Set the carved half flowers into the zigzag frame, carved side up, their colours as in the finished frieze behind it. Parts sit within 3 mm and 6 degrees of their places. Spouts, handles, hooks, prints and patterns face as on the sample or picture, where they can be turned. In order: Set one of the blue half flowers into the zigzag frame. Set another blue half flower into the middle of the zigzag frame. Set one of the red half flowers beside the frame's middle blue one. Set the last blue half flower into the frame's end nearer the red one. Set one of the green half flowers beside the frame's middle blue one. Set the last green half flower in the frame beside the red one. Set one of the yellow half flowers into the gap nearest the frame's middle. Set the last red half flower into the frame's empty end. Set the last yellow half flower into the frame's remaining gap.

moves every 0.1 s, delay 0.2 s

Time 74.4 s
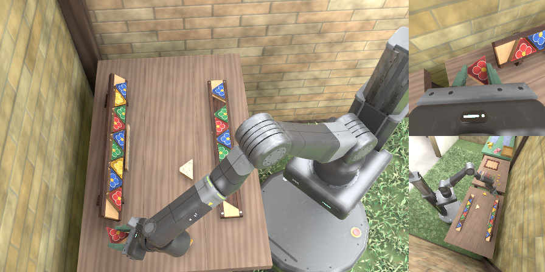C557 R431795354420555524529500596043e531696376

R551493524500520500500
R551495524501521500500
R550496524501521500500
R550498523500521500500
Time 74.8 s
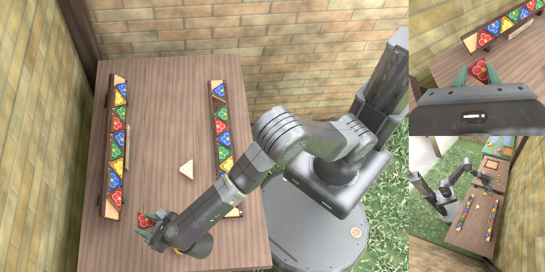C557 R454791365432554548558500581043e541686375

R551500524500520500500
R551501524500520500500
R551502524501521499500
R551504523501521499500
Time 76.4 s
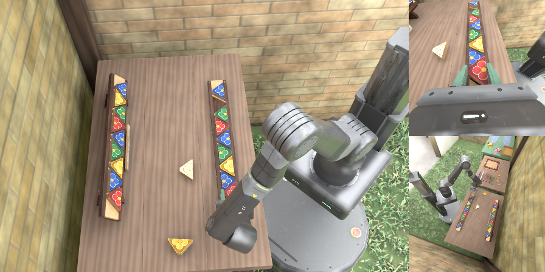C557 R517801394493554584600500508043e545683375

hold
hold
hold
R500500500
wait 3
R500505501
R501510502
R501512501499500499500
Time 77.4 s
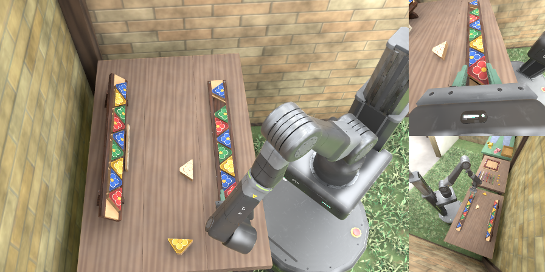C557 R517802394493554584600500508043e544684374

R500512501
R500509500
R500506500
R501503500
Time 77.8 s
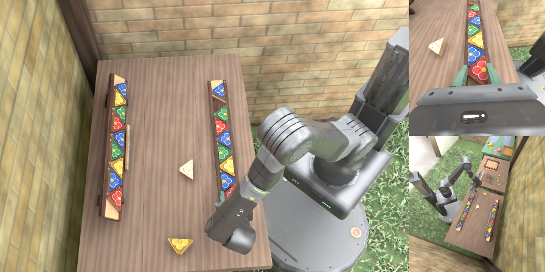C557 R517806394494555583600499508043e542687373

hold
hold
R500500500500500500512
hold
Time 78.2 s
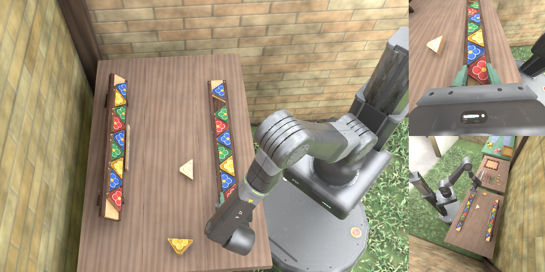C557 R517808394494555583600500508043e541688372

hold
hold
hold
R501500501
R501497501500500500513
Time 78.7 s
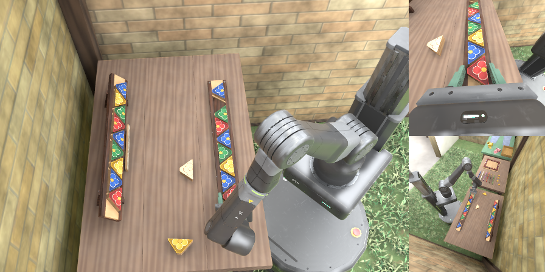C557 R517808394494555583600500508055e541688372

R501490500
R498483498500498500500
R495478494500494500500
R490479490500490500500
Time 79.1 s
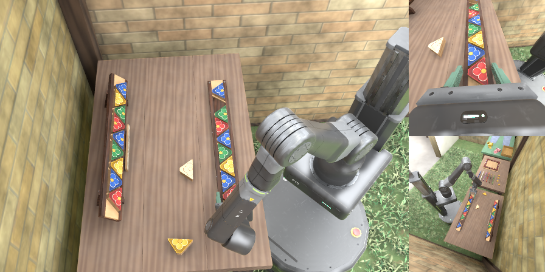C557 R517805394493555583600500508068e542687373

R486484485500485500500
R483491482499482500500
R482496480499481500500
R482498481500481500500
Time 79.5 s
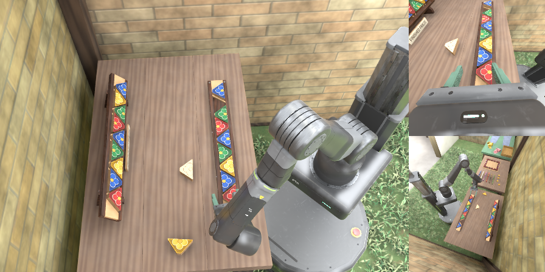C557 R512798389479555581597499525068e548681374

R482499481500481500500
R482499481499481500500
R482499480499481500500
R482499480500480501500
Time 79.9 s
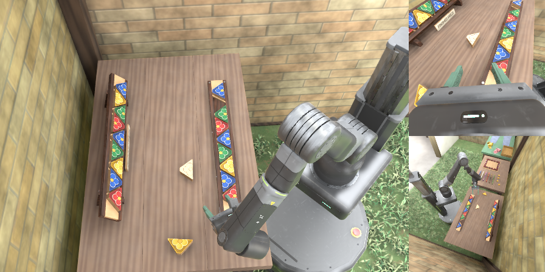C557 R504797381458556572586499551068e553679371

R482499480500480500500
R482500481499481500500
R482500480499481500500
R482500480500481500500
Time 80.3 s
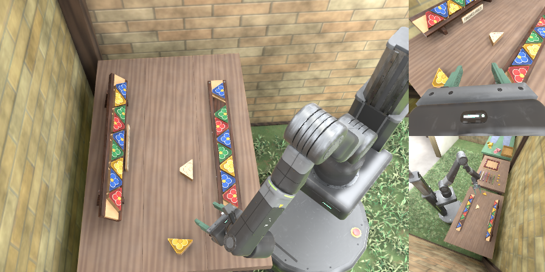C557 R496797372440556557568499573068e556678370

R482500480500481500500
R482501480499480500500
R483501480499480500500
R483501481500481500500
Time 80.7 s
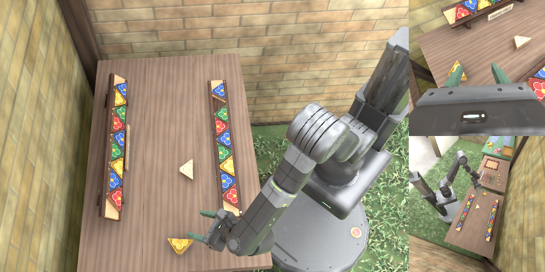C557 R488797363426556537545500589068e557677370

R483503481500481500500
R484506482500483499500
R487508485500485499500
R491510489499489500500
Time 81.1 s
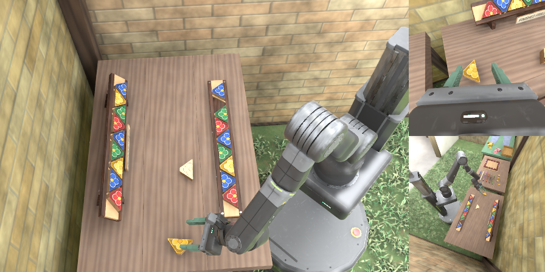C557 R481798355419557515518500598068e556677371

R495510494499494500500
R498507497500497500500
R499503499
R500501500
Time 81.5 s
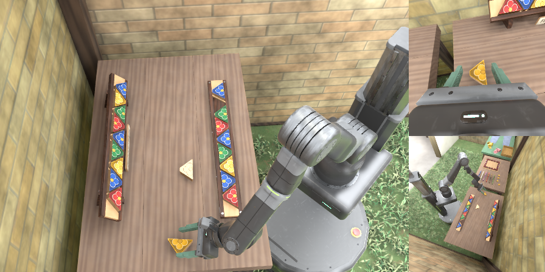C557 R477803351418558504504500600068e552681369

hold
hold
R499505501
R498511501
R496515501
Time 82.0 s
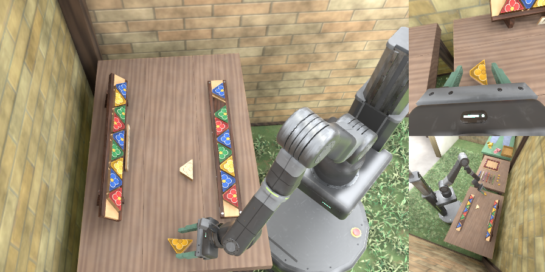C557 R477803351418557504504500600068e552682369

R496515501
R497512500
R499507500
R500503500
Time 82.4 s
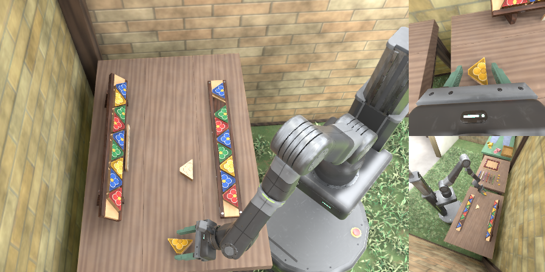C557 R475809351418557504504500600068e549685366

hold
hold
R500499501500500500465
hold
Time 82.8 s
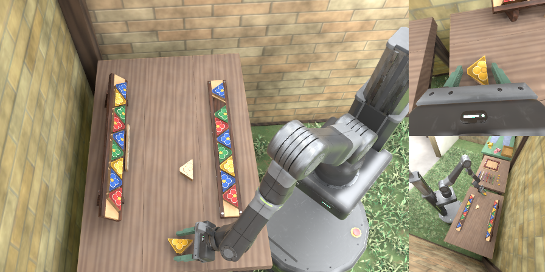C557 R475811351418557504504500600068e547687365

hold
R501500500
hold
hold
hold
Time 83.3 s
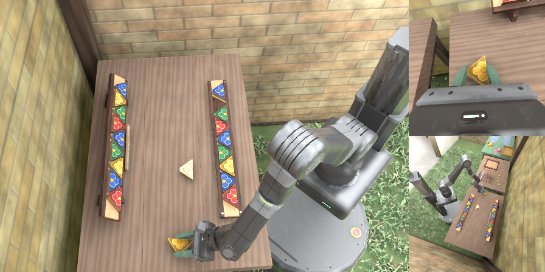C557 R475811351418557504504500600043e547687365

hold
R501492500
R501483502
R502473509501497498500
R504470518502493496500
R507474529503489493500
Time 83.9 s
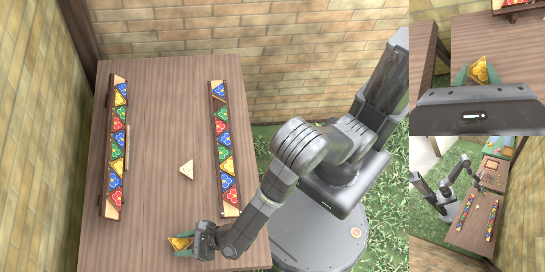C557 R475807351418557504504500600043e549684367

R509484538505486491500
R511491544505485491500
R512494547504484491500
R512496550503483491500
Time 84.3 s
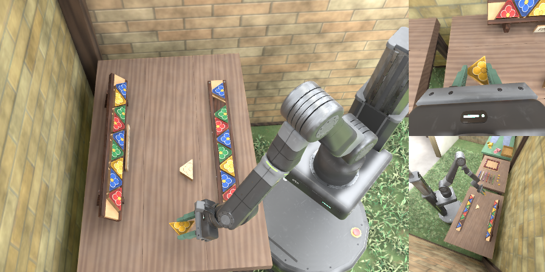C557 R478797365425566493486494599043e555670387

R513497552502483491500
R514498553502484492500
R514498553501484494500
R514499553499484494500
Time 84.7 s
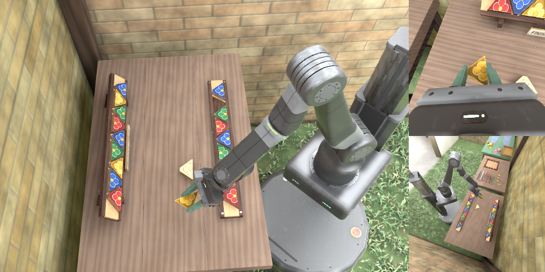C557 R482795383437575481464493593043e558665401

R514499553499484495500
R514500553499484496500
R514500552498484496500
R514500552496484497500
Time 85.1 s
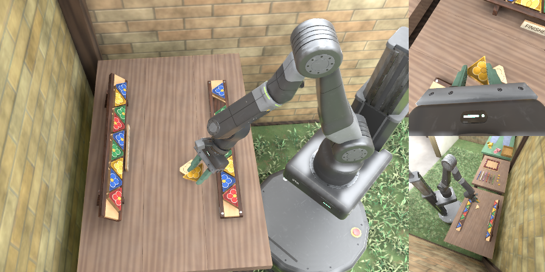C557 R489794409451580465440498580043e559663422

R514500552495484498500
R513501552495484500500
R513501551495483500500
R514502550494482501500
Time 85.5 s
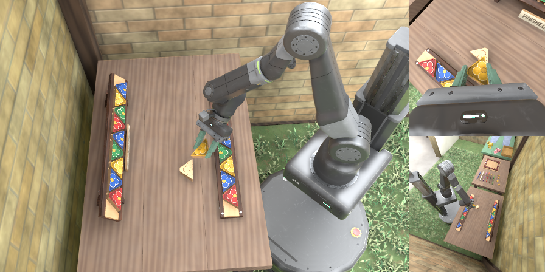C557 R495794431464579450423505564043e555667439

R514502549493482502500
R513503547493482503500
R512503546493482503500
R512503544493482503500
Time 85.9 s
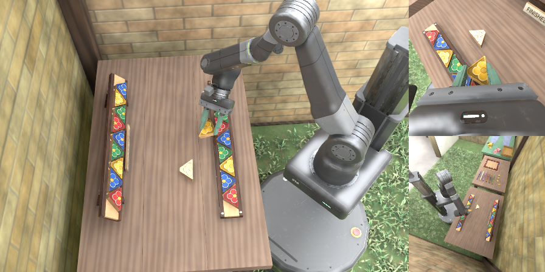C557 R501795453477573435409507541043e551675456

R512503543494482504500
R512504542494482505500
R512506540493483504500
R510508535494485503500
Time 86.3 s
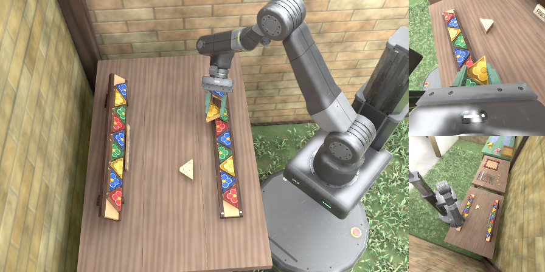C557 R506796472492565424401505515043e546687471

R508509527495488503500
R505509516497493502500
R503508508499496501500
R501504503
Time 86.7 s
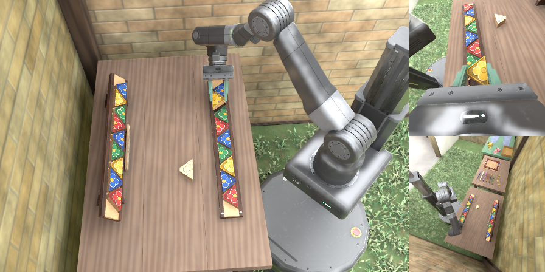C557 R509799485504558419400501496043e543697480

R500501500
hold
hold
hold
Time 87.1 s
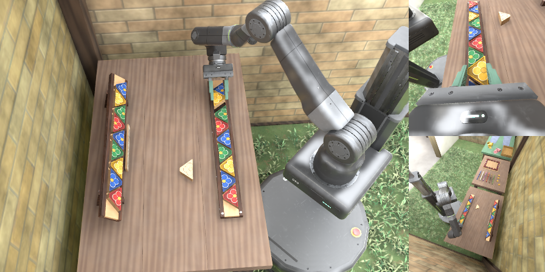C557 R510802488506558419400500492043e542700482

hold
hold
hold
R501500499
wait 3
R501505498
R501510498
R501512498
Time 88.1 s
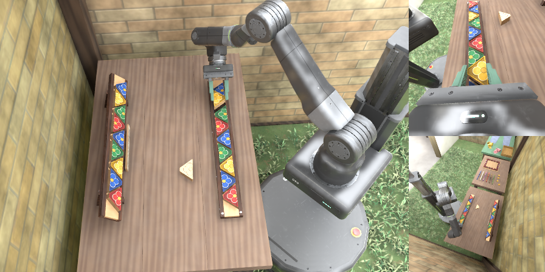C557 R510802488506558419400500492043e542700482

R501511499
R500509499
R500506500
hold
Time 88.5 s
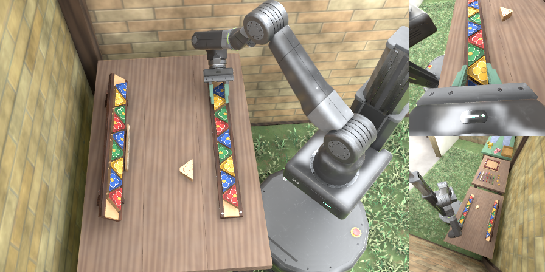C557 R510807487506558418400500492043e541703483

hold
hold
R500500499500500500512
hold
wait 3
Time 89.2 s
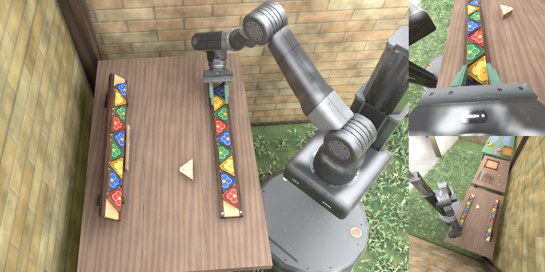C557 R510808487506558419400500492043e540704483

hold
R501496499500500500513
R501491499
R500483502
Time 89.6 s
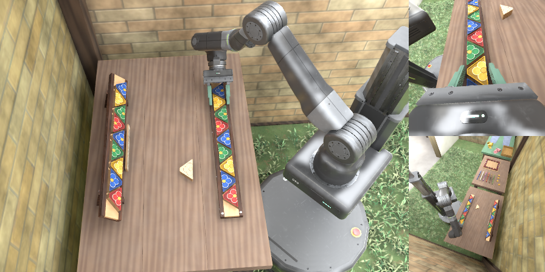C557 R510808487506558419400500492055e540704483

R500476508
R499471515500500500540
R499470520500500500540
R499473520500500501520
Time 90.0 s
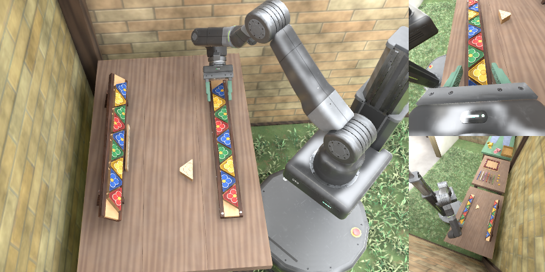C557 R510801489506558419400500492068e542700482

R499479517
R499488511
R500495504
hold
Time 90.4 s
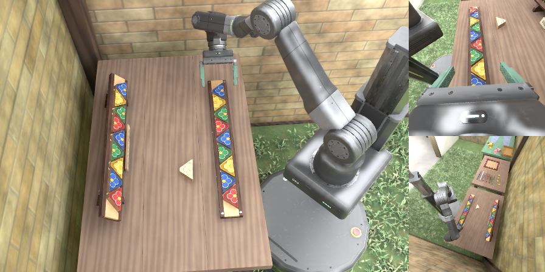C557 R509790498506558419400499492109e546698483

hold
hold
hold
hold
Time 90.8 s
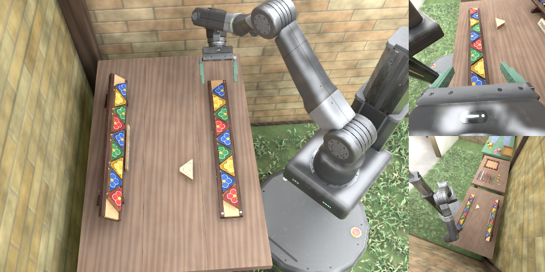C557 R509789499506558419400499492110e546698484

hold
hold
hold
hold
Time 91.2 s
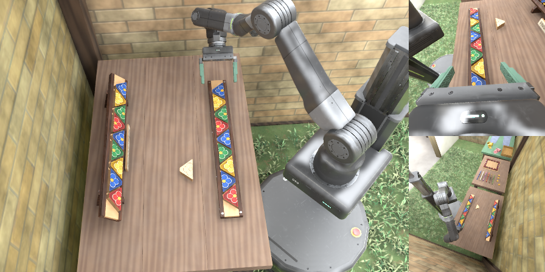C557 R509789499506558418400499492110e546698484

hold
hold
hold
hold
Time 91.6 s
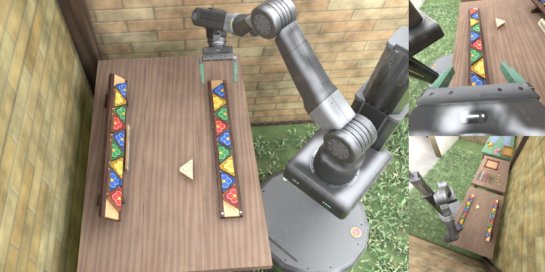C557 R509789499506558418400499492110e546698484

done
